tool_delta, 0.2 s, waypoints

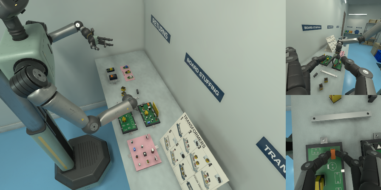R -128 1086 852, -11 92 38, 95 -2 32, 7, tips 0 -14 145, 23 79 145, 0 11 146, -23 79 145. L -316 715 1155, 62 9 -78, -78 1 -62, 39, tips 0 29 145, 23 -99 132, 0 -28 146, -23 -99 132. Base. Camera 1125, 0 73 68, 100 0 0

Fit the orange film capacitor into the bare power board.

R500500502500500500493t500507497i500500500m500487494r500500500 L500500500500500500501t500501500i500496496m500500500r500496496 B500500500
